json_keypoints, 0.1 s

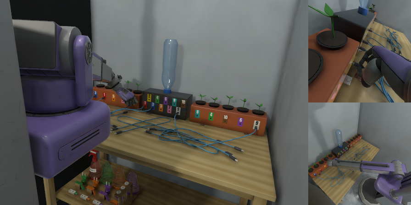R 781 179 36, 35 1 -94, -5 -100 -3, 0, tips 17 38 105, 19 57 103, 7 32 70, -8 29 66, -16 31 56. Base. Camera -306 -406 444, 89 35 -30, 38 -92 5
{"arm": {"points": [738.6, 177.9, 148.2, 781.5, 188.6, 36.2, 780.4, 168.7, 35.7], "thumb": [17.3, 37.9, 105.3], "index": [19.4, 57.1, 102.7], "middle": [6.6, 32.3, 70.1], "ring": [-8.2, 29.5, 65.5], "little": [-16.3, 31.3, 56.3]}, "base": [0.0, 0.0, 0.000]}

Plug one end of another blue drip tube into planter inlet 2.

{"arm": {"points": [743.3, 178.9, 147.6, 786.0, 189.8, 35.6, 785.0, 169.8, 35.0], "thumb": [21.8, 63.6, 82.4], "index": [24.4, 35.1, 83.7], "middle": [6.6, 31.9, 70.8], "ring": [-8.3, 29.7, 64.2], "little": [-15.8, 30.8, 57.9]}, "base": [0.0, 0.1, 0.001]}
